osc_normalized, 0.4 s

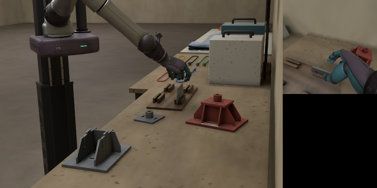R 438 429 133, -38 37 -85, 69 72 0, 44, tips 15 17 124, 24 77 126, 7 77 126, -10 40 66, -21 39 60. Base. Camera 1930 -482 521, -87 42 -26, 44 90 -2

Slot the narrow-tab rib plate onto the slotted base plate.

[-0.087, 0.085, -0.195, 0.000, 0.000, 0.000, 0.38, 0.000, 0.045, 0.000, 0.000, -0.065, 0.000, -0.003, -0.055, 0.000, 0.000, 0.000, 0.000, 0.000, 0.000, 0.000, 0.000, 0.000, 0.000]
